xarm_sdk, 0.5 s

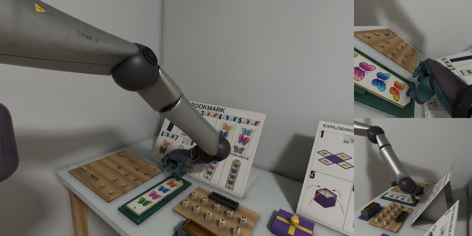R 634 -117 22, 14 30 -94, 39 86 33, 6, tips 18 32 105, 18 63 108, 7 43 74, -10 40 66, -22 38 59. Base. Camera -6 -306 423, 93 25 -26, 27 -96 4
arm.set_servo_cartesian([634.1, -117.1, 21.6, 160.5, 0.2, 155.8])
arm.set_gripper_position(51)
arm.move_thumb(18.0, 32.4, 105.5)
arm.move_index(18.1, 62.9, 108.2)
arm.move_middle(6.5, 43.5, 74.3)
arm.move_ring(-10.1, 40.2, 66.0)
arm.move_little(-21.6, 38.5, 59.4)
base.move(0.0, 0.0, 0.0)

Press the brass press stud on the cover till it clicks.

arm.set_servo_cartesian([634.7, -115.3, 27.6, 159.9, 0.0, 155.9])
arm.set_gripper_position(69)
arm.move_thumb(17.1, 30.4, 107.5)
arm.move_index(18.1, 62.8, 108.1)
arm.move_middle(6.5, 43.5, 74.5)
arm.move_ring(-10.1, 40.1, 65.7)
arm.move_little(-21.1, 38.6, 58.9)
base.move(0.0, 0.3, 0.0)
